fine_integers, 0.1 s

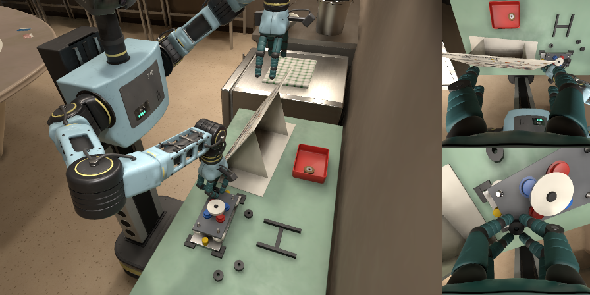R 387 -113 63, 0 0 -100, -40 -92 0, 8, tips 19 -12 131, 19 12 131, -19 12 131, -19 -12 131. L 491 88 402, 0 0 -100, 0 -100 0, 112, tips 19 66 131, 19 -66 131, -19 -66 131, -19 66 131. Base. Camera 640 -609 729, -30 68 -67, 93 37 -5
38733,-11261,6273,30736,-6464,-38,772,1872,-1197,13109,1857,1196,13099,-1857,1244,13110,-1857,-1224,13076,49125,8838,40157,-31408,-1,32,11170,1857,6610,13104,1857,-6609,13104,-1857,-6608,13104,-1857,6615,13101,0,0,0

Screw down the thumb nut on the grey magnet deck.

38741,-11309,6284,30822,-6084,-46,806,1843,-1170,13117,1857,1183,13119,-1857,1188,13114,-1857,-1193,13073,49118,8834,40148,-31402,-2,47,11170,1857,6610,13104,1857,-6609,13104,-1857,-6608,13104,-1857,6615,13101,1,1,-1
